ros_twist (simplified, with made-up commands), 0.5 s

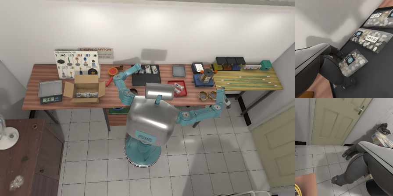R 511 -643 100, 20 -7 -98, -35 -94 0, 69, tips 15 5 125, 21 89 125, 4 89 125. L 626 336 18, 0 0 -100, -96 -27 0, 69, tips 15 -4 125, 21 -89 125, 4 -89 125. Base. Camera -637 -32 1734, 49 8 -87, 32 -94 10

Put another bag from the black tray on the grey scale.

right_twist: {linear: {x: 0.000, y: 0.000, z: 0.000}, angular: {x: 0.00, y: 0.00, z: 0.00}}
right_gripper: {position: 0.069}
right_thumb: {thumb_x: 0.000, thumb_y: 0.000, thumb_z: 0.000}
right_index: {index_x: 0.000, index_y: 0.000, index_z: 0.000}
right_middle: {middle_x: 0.000, middle_y: 0.000, middle_z: 0.000}
left_twist: {linear: {x: 0.000, y: 0.000, z: 0.000}, angular: {x: 0.00, y: 0.00, z: 0.00}}
left_gripper: {position: 0.042}
left_thumb: {thumb_x: 0.000, thumb_y: -0.028, thumb_z: 0.000}
left_index: {index_x: 0.000, index_y: 0.033, index_z: 0.000}
left_middle: {middle_x: 0.000, middle_y: 0.034, middle_z: -0.001}
cmd_vel: {linear: {x: 0.000, y: 0.000}, angular: {z: 0.000}}
